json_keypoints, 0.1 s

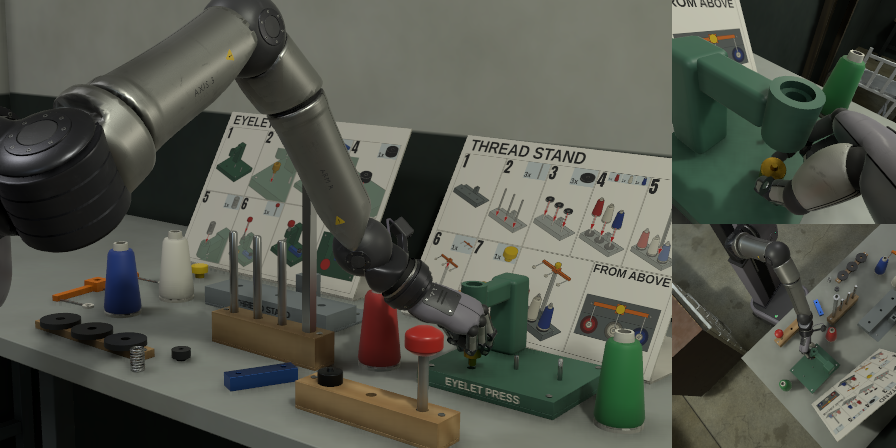R 562 -385 51, 57 -5 -82, -9 -100 0, 8, tips 14 26 104, 14 54 105, 5 38 52, -9 36 47. Base. Camera -644 -742 461, 89 40 -20, 41 -91 1
{"arm": {"points": [494.2, -379.1, 149.2, 563.6, -371.3, 50.6, 561.1, -399.1, 50.6], "thumb": [13.6, 25.6, 104.3], "index": [13.5, 54.3, 105.1], "middle": [5.2, 37.9, 52.4], "ring": [-9.0, 36.1, 46.6]}, "base": [0.0, 0.0, 0.000]}

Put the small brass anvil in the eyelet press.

{"arm": {"points": [496.3, -378.7, 150.0, 563.9, -373.7, 50.4, 562.1, -393.7, 50.2], "thumb": [15.5, 41.6, 99.2], "index": [15.0, 39.7, 100.6], "middle": [5.2, 37.9, 52.3], "ring": [-9.0, 36.2, 46.5]}, "base": [-0.2, -0.1, 0.000]}
